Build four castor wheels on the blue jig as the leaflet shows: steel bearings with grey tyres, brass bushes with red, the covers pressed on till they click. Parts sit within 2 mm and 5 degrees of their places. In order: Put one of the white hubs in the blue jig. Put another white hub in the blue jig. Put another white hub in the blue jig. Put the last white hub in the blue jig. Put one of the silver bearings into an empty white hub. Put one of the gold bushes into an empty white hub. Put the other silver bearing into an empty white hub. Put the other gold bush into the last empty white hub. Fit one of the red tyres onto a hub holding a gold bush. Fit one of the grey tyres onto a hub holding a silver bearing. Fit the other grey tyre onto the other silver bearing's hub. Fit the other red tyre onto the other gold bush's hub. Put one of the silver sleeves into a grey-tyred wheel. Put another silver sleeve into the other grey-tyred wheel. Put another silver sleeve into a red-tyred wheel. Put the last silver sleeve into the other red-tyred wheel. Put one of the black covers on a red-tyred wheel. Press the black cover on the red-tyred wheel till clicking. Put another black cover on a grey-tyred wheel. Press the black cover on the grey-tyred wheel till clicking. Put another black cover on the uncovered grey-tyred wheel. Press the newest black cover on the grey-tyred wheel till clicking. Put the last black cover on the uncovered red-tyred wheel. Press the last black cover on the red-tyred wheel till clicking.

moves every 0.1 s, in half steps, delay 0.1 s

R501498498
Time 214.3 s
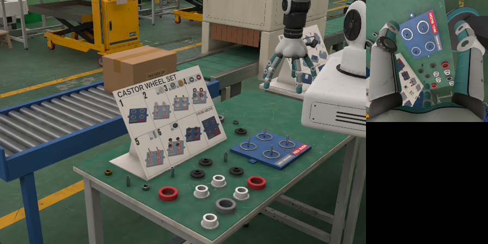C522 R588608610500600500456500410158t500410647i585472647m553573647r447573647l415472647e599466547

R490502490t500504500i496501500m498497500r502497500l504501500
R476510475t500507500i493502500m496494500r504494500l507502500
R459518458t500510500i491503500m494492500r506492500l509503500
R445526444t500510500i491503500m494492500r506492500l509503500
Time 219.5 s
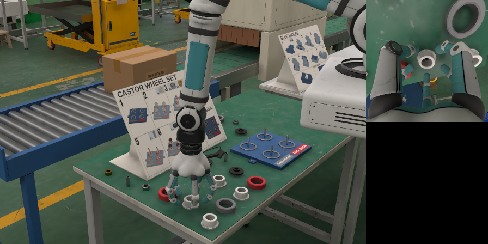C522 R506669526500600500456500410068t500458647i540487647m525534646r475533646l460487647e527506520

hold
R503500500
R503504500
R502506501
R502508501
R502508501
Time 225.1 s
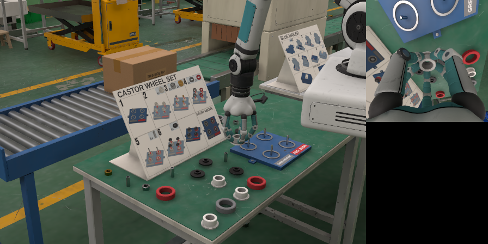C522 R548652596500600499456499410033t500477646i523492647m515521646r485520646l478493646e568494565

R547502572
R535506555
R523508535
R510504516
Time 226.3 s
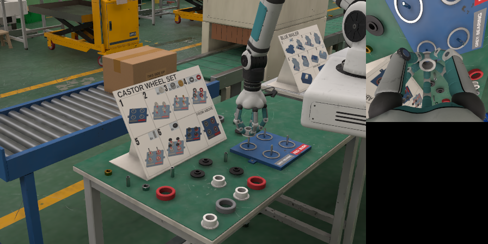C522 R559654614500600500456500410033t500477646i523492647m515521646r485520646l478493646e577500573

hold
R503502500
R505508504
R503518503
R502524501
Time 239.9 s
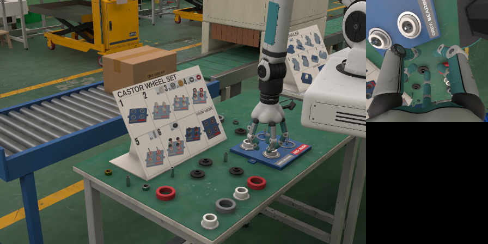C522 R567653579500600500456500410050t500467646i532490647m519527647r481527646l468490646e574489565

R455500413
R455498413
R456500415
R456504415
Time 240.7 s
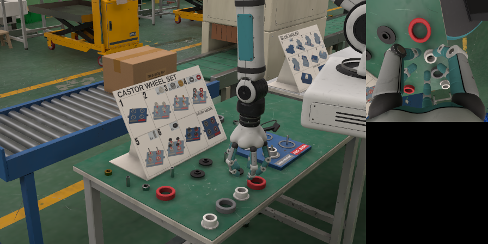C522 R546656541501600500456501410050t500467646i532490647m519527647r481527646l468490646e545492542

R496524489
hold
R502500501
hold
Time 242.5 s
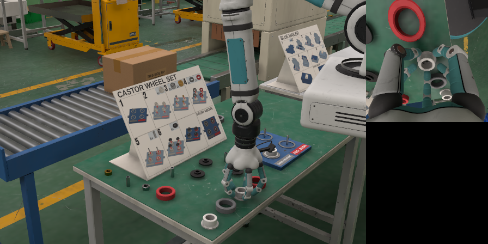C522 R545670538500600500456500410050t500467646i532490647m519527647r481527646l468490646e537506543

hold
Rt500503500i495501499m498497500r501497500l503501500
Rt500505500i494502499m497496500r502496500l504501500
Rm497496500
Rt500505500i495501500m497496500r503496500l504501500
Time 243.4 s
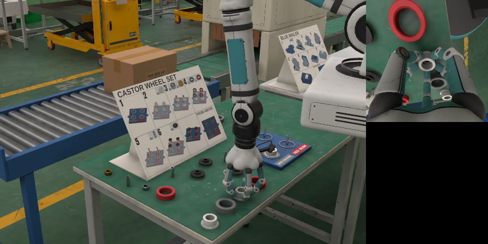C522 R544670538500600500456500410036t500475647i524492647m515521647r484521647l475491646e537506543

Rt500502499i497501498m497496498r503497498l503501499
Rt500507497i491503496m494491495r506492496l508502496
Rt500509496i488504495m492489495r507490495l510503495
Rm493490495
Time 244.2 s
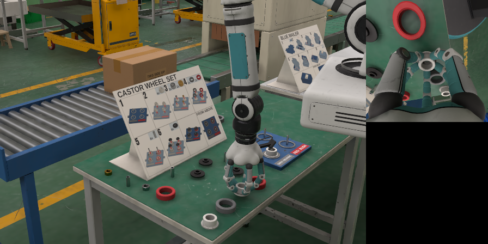C522 R545665538500600500456500410033t500476646i523492646m514520647r485520646l476492646e539502542

R531432547
R545454568t500508496i489504494m492489494r507490494l511504494
R552476582t500509495i487504493m492488493r508489493l513504493
R554490586t500510495i486505493m491487492r509487493l514505493
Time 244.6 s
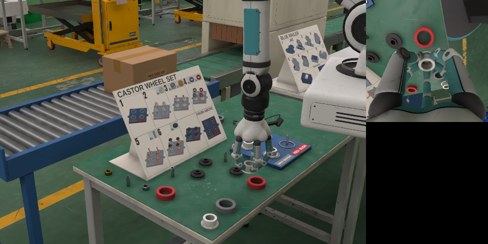C522 R552652550500600500456500410033t500476646i522493646m514520647r485520646l476492646e552488547

R554496586r509488493
R553498583
R553500583
R554498586
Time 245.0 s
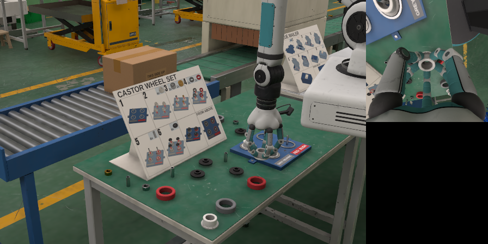C522 R564652569500600500456500410032t500476646i522493646m514519646r485520646l477492646e568488560

R553496590
R554496589
R554498586
R553500583
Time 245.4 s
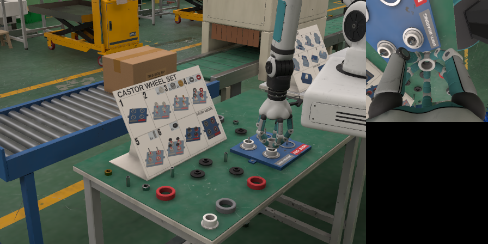C522 R576652589500600499456499410032t500476646i522493646m514519646r486520646l477492646e582489568

R553500583
R555500584
R552500582
R547504572
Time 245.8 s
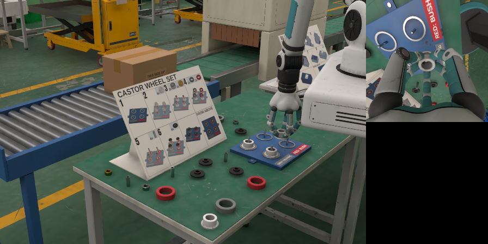C522 R588652608500600499456499410032t500476646i522493646m514519646r486520646l477492646e593493574

R538508557
R525512539
R513510521
hold
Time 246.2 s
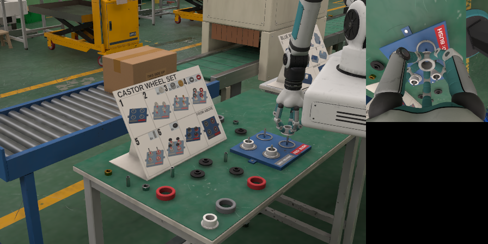C522 R596655620500600499456499410032t500476646i522493646m514519646r486520646l477492646e599498578

hold
hold
R501498498
R501502498
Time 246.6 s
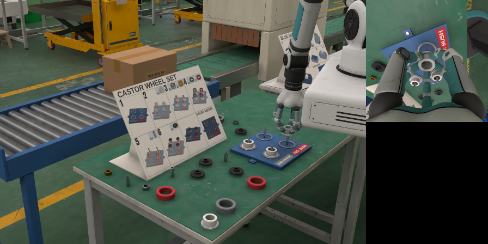C522 R596655620500600500456500410032t500476646i522493646m514519646r486520646l477492646e600499578

R501506496
R501512496m490488493r508487494l514504493
R500520497
R501526498
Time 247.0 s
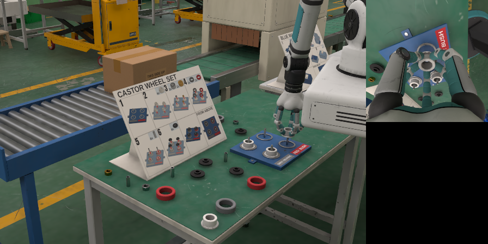C522 R596657620500600500456500410032t500476646i522493646m514519646r485520646l477492646e600501579

R501528498t500508496i488504494m492489494r507490494l512503494
R500528497t500507497i491503495m494491495r506491495l510503495
R500526497
R501520498
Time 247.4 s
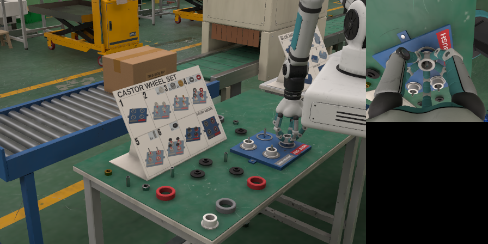C522 R596664620500600500456500410033t500476646i522493646m514519646r485520646l476492646e600506581

R501514498i490503496
R500506497
hold
Rt500508497i489504495m493490495r507491495l511504495
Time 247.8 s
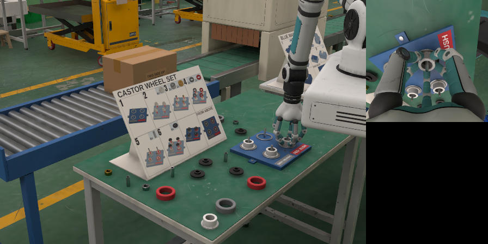C522 R596667620500600500456500410033t500476646i523492646m514519646r485520646l476492646e599509582

Rt500510496i487504494m492489494r508489494l513505494
Rt500511495i486505493m491488493r509488493l514505493
Rt500505498i493502497m495494497r504494497l507502497
Rt500499500i501500500m500500501r500499500l500499500
Rm500501500r499500500l499500500
Rt500499500i501500500m501501500r500501500l499500500
Rt500499500r500501500
R501500498i501500500m501501500r499501500l499500500
Rt500495500i505498500m503504500r497504500l495498500
Rt500494500i507498500m504506500r496505500l493498500
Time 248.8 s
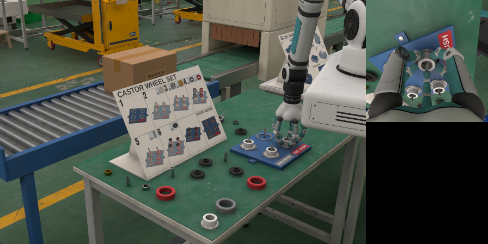C522 R596667620500600500456500410037t500473647i524492646m515521647r484521647l474491646e599509583

hold
Rl498500500
Rt500499500r500501500
hold
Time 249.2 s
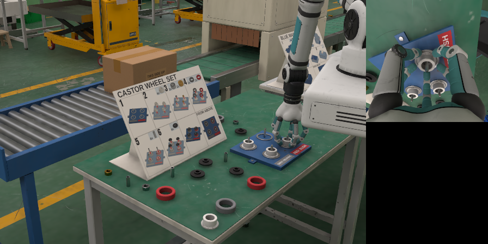C522 R596667620500600500456500410049t500468647i531490646m519527647r480526647l468489646e600510583

R500484497
R500460497
R491444485
R478438464
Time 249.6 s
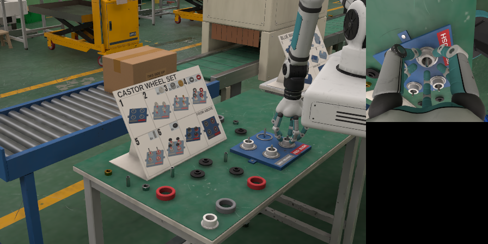C522 R596661620500600500456500410050t500467647i531490646m519527647r481526647l469490646e600506581

R463448438
R450472420
R443490409
R442498408
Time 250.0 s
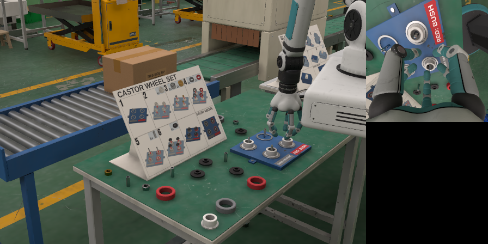C522 R586653605500600500456500410050t500467647i531490646m519527647r481526647l469490646e594494574

R442498408
R442498408
R442498408
R442500408
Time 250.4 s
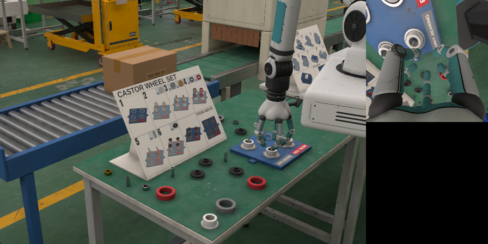C522 R573653585500600500456500410050t500467647i531490646m519527647r481526647l469490646e581490568

R442500408
R442498408
R443498409
R443498409
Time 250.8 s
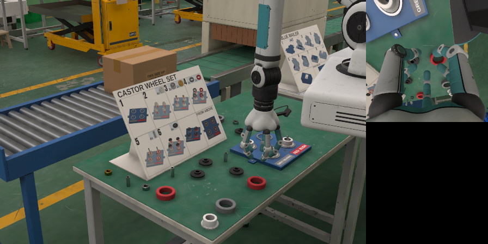C522 R559653564500600500456500410050t500467647i531490646m519527647r481526647l469490646e566489560

R442496410
R442496410
R442498410
R442500410
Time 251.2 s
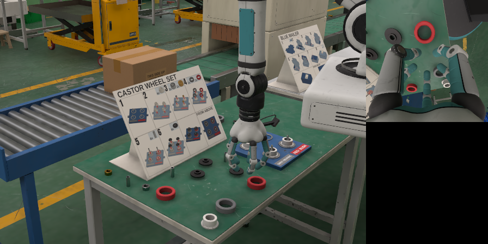C522 R546653544501600500456501410050t500467647i531490646m519527647r481526647l469490646e550488544

R442500410
R443498409
R442500410
R440504412
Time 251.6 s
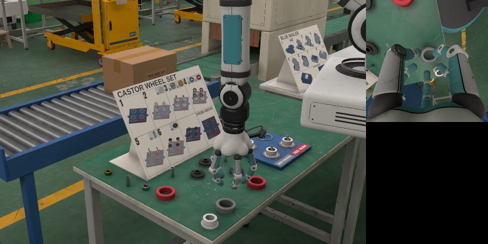C522 R533653523500600500456501410050t500467647i531490646m519527647r481526647l469490646e539488524

R445512419
R451522428
R462528445
R476530470
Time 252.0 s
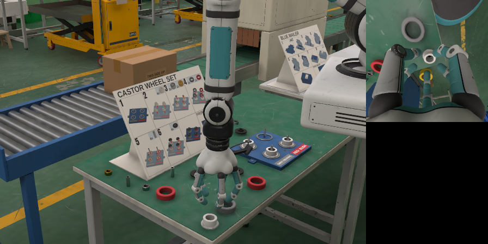C522 R521657506500600500456500410050t500467647i531490646m519527647r481526647l469490646e532492507

R489522488
R497510497
R500500500
hold
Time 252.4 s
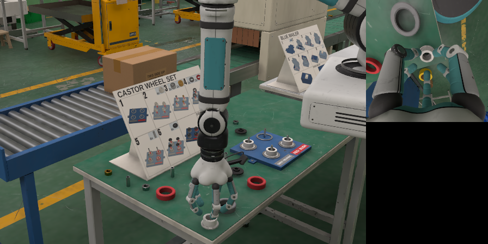C522 R519661503500600500456500410050t500467647i531490646m519527647r481526647l469490646e529497503

hold
R503520503
R504540501
R503538500
R502526501
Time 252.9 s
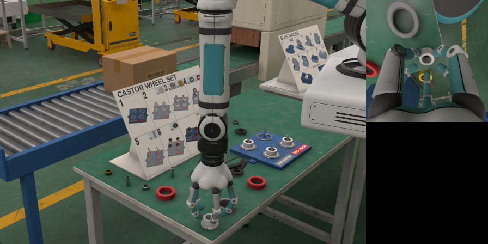C522 R519666503501600500456500410050t500467647i531490646m519527647r481526647l469490646e527502503

R504514501
hold
hold
hold
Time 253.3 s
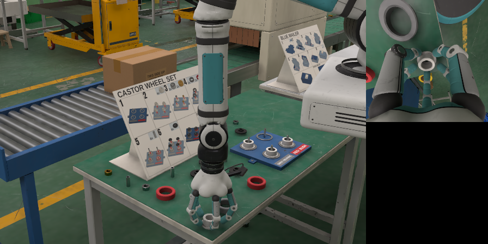C522 R519670503500600500456500410050t500467647i531490646m519527647r481526647l469490646e525506503

Rt500504500i497501500m497496500r502497500l502501501
R502498501t500505500i496501500m497495500r503496500l503501501
Rt500505500i496501500m497495500r503496500l504501500
Rt500505500i496501500m496495500r503496500l505502500
Rt500505500i496501500m496495500r503496500l505502500
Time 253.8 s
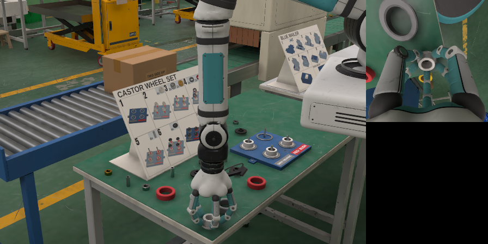C522 R519670503500600500456500410041t500472647i528491646m517523647r483523647l471491647e525505503

Rt500505500i496501500m496495499r503496500l505502500
Rt500501500i496502500m499499499r501499500l505502500
Rt500500499i496502500l501500499
Rt500502499i499500500m498498499r502498499l502501499
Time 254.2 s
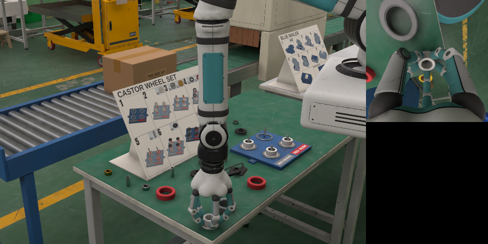C522 R519670503500600500456500410035t500475647i524492647m515521647r485521648l475492648e525505503

Rt500507497i494501497m494492496r505492496l508502496
Rt500511496i489503494m491487493r509488493l514504494
Rt500513494i485505492m489485491r511485491l517506491
R502486501i486505493r510486492l517506492
R502464501t500509497i491503496m492490495r507489495l512504495
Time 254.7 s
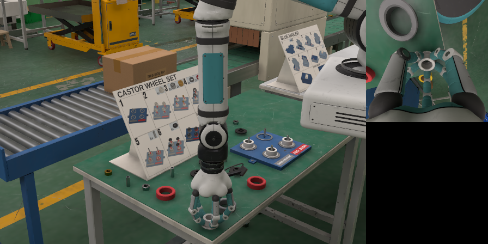C522 R519670503500600500456500410032t500476647i523492646m514519647r486520647l476492647e525505503

R507440511
R515424528
R526430553t500509496i490503495m491489494r507488494l513504494
R536454576t500510495m491488493
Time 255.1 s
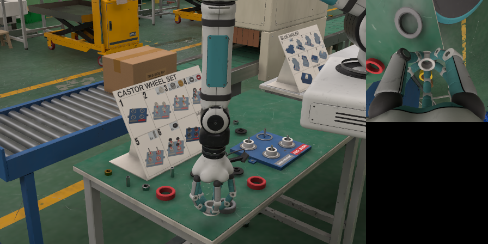C522 R520658506500600500456500410033t500476647i523492646m514519647r486520647l476492647e531494505

R540476590t500511494i488504493m490487492r508487492l515505492
R542490594t500512494i486505493m489486491r510485491l516506491
R542496594
R540498596r509486492l516506492
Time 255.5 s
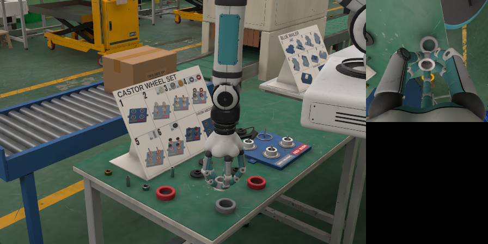C522 R529652524500600500456500410032t500476647i522493646m514519647r486520647l477492647e538488522

R539496597
R539496597
R539496597
R538496599
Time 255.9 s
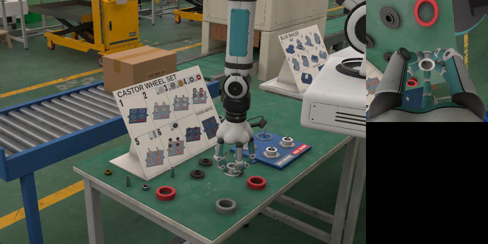C522 R538652545500600500456500410032t500476647i522493646m514519647r486520647l476493647e547488540

R538494599
R538494599
R541496598
R542500597
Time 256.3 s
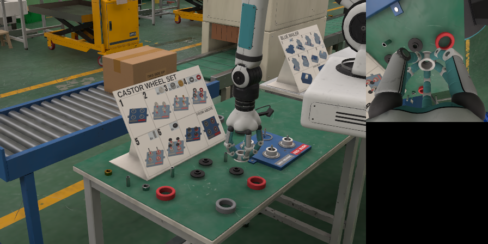C522 R547652566500600500456500410032t500476647i522493646m514519647r486520647l476493647e559488554

R543500595
R543498593
R543498593
R543498593
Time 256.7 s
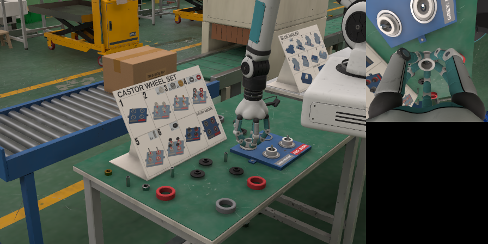C522 R557652588500600499456499410032t500476647i522493646m514519647r486520647l476493647e571491564

R543498593
R543500593
R542500594
R541500591
